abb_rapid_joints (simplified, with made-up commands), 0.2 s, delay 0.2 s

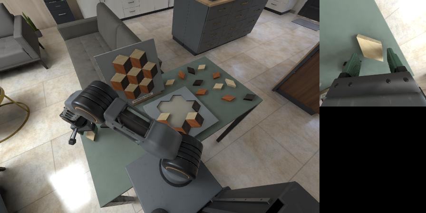R joints -34 56 82 0 42 63, 500 301 882, 0 0 -100, 47 88 0, 68. Torso joints 583. Base. Camera 1 128 1600, 48 -31 -82, -54 -84 0
MoveAbsJ [-34.4,55.5,82.1,0.0,42.1,62.5], v10, fine, tool0;
g_MoveTo 68.1;
Set_torso [582.8];
Set_base [0.0,0.0,0.0];

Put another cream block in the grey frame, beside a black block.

MoveAbsJ [-34.4,57.2,81.7,0.0,40.8,62.5], v60, fine, tool0;
